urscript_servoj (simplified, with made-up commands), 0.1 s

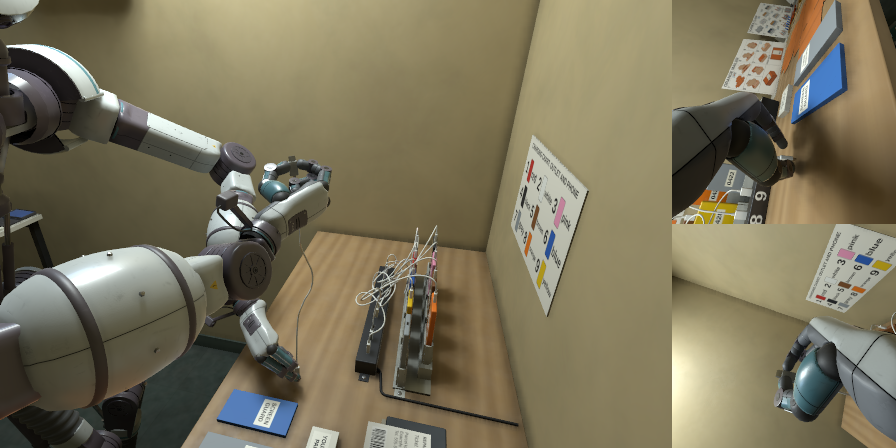R joints 82 69 -86 120 55 25 122, 600 -106 506, -14 94 30, 99 15 -1, 2, tips 24 42 133, 27 74 136, 9 55 80. L joints 73 28 -106 107 -14 -42 45, 586 -138 30, 63 -6 -77, -20 95 -24, 10, tips 21 -37 153, 23 -80 154, 9 -55 92. Torso joints 541. Base. Camera 613 -795 718, 9 90 -44, 100 -9 2
right: servoj([1.4278, 1.2008, -1.4934, 2.0868, 0.9623, 0.4334, 2.1307])
right: rq_move(251)
right: set_thumb([0.024, 0.042, 0.133])
right: set_index([0.027, 0.074, 0.136])
right: set_middle([0.009, 0.055, 0.080])
left: servoj([1.2746, 0.4836, -1.8533, 1.8639, -0.2469, -0.7270, 0.7800])
left: rq_move(233)
left: set_thumb([0.021, -0.037, 0.153])
left: set_index([0.023, -0.080, 0.154])
left: set_middle([0.009, -0.055, 0.092])
set_torso([0.541])
set_base([0.000, 0.000, 0.0000])

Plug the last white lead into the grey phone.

right: servoj([1.4277, 1.2014, -1.4939, 2.0866, 0.9617, 0.4345, 2.1313])
right: rq_move(255)
right: set_thumb([0.025, 0.046, 0.132])
right: set_index([0.028, 0.071, 0.135])
right: set_middle([0.008, 0.055, 0.080])
left: servoj([1.2741, 0.4818, -1.8469, 1.8394, -0.2468, -0.6987, 0.7824])
left: set_thumb([0.021, -0.036, 0.153])
set_base([0.000, 0.000, 0.0002])
